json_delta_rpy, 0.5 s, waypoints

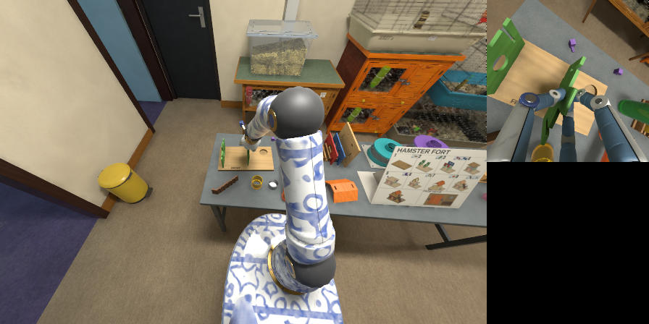R 587 164 131, 49 7 -87, 8 -100 -3, 0, tips 0 -12 146, 5 4 145, -5 4 145. Base. Camera 13 157 783, 58 4 -82, 7 -100 0

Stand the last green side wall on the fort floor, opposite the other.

{"arm": {"position": {"x": 1.5, "y": 2.7, "z": -26.1}, "rotation": {"roll": -2.2, "pitch": -0.1, "yaw": 0.0}, "grip": 0.28, "thumb": {"thumb_x": 0.0, "thumb_y": 29.0, "thumb_z": -20.0}, "index": {"index_x": -33.6, "index_y": -20.1, "index_z": -34.5}, "middle": {"middle_x": 33.5, "middle_y": -19.9, "middle_z": -34.5}}}
